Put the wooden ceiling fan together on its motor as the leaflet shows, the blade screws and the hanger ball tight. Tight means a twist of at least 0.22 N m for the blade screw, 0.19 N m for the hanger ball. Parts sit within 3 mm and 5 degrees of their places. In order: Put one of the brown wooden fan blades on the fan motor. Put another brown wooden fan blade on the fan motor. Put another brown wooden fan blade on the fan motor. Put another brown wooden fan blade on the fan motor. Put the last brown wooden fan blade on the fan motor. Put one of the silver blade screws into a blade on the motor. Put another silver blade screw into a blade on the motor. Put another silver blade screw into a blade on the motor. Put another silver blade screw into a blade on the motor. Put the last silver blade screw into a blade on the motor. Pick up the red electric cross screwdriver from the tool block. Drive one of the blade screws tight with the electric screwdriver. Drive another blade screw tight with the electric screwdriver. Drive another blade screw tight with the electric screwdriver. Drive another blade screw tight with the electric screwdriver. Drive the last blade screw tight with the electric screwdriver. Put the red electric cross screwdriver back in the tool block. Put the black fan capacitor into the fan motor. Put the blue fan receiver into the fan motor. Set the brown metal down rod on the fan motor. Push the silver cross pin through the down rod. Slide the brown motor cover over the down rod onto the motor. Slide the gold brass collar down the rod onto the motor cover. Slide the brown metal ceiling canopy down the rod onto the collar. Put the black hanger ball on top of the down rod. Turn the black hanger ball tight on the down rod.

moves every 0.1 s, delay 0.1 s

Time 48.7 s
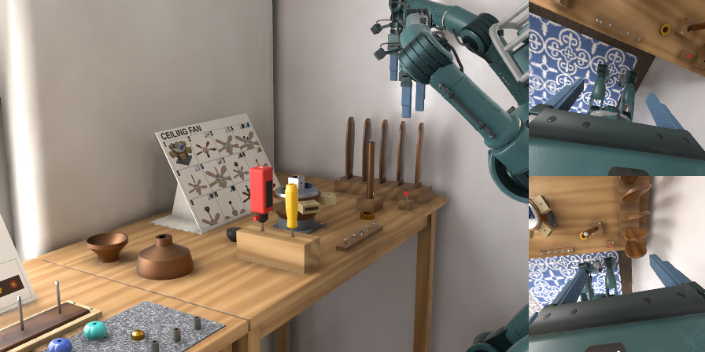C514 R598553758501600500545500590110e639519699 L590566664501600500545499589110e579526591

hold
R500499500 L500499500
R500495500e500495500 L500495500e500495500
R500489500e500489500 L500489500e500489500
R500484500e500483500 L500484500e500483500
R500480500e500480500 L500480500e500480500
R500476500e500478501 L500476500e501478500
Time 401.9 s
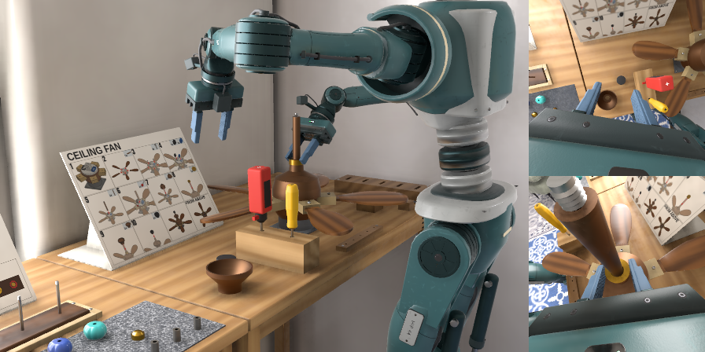C514 R519601699449568447428500570041e621554738 L470570615483594530586499551054e500516526

R501502500500501499500
hold
hold
R501502500500499499515 L499517505500497503540
L497535509500493506540
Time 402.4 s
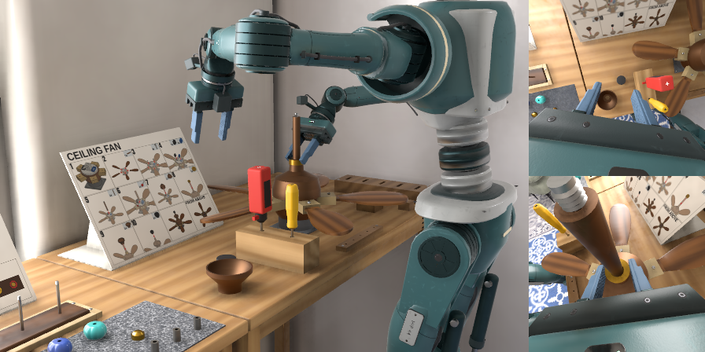C514 R519601699448568448429500570041e621554738 L470571615482594530586500552055e500516525

R500501500500500500500 L498547510501490507540e490506515
L500551508502488508540
L504553505505486508532
R502498501 L507554501508484508500
R509489508 L509552493510482508500
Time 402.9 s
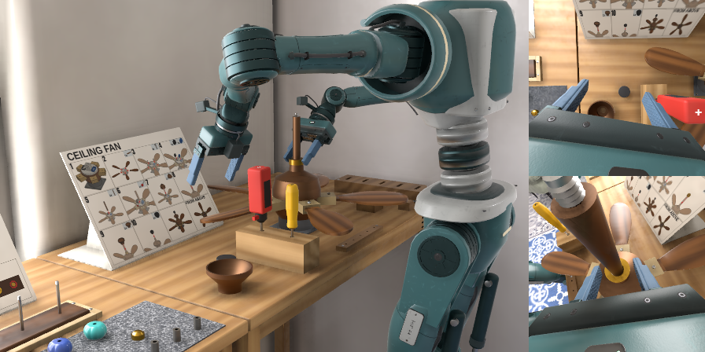C514 R519601699449568447429500570056e621554738 L471597619464589528572507569100e495521532

R516478516500501500500 L512548484511481507500
R522473523501504498500 L513542474511479508500
R523473526501509496500 L512536466510479508500
R522477526502516493500 L510526463508481508500e510517488
R521481526503521490500 L508518463506484507500e509510489
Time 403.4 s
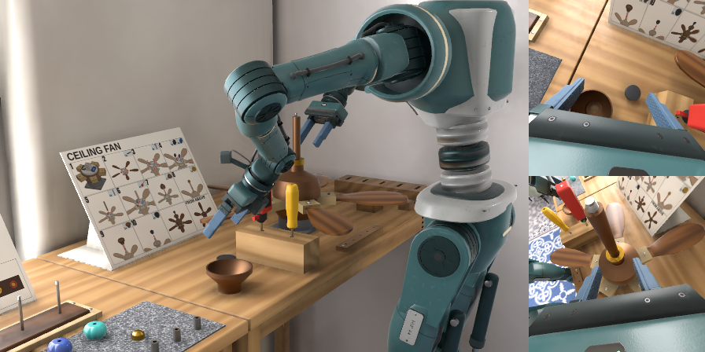C514 R528590709447571454436502577056e631547741 L477620607443578526542501591110e497536531

R522483526504524488500 L506512469504488506500
R522482527504525487500 L504509476503491505500
R523481527503525487500 L502505486501495503500
R524481527503524487500 L501502495500498501500
R522482524503522488500
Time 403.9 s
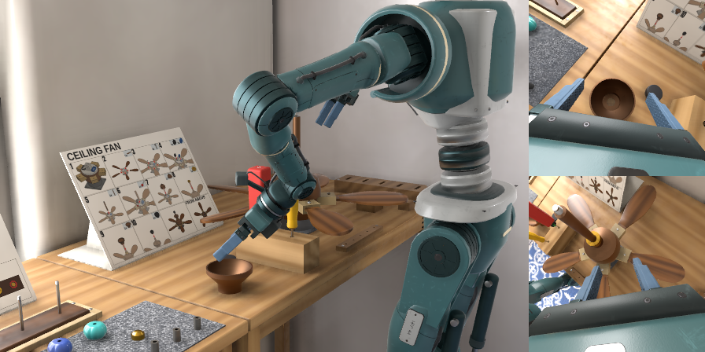C514 R540580724450585483476506597056e642536742 L479625594433571519525498597110e500539527

R520484522503520490500
R517486518503517491500
R515488516502515492500
R511491512501512494500
R509494509501509496500
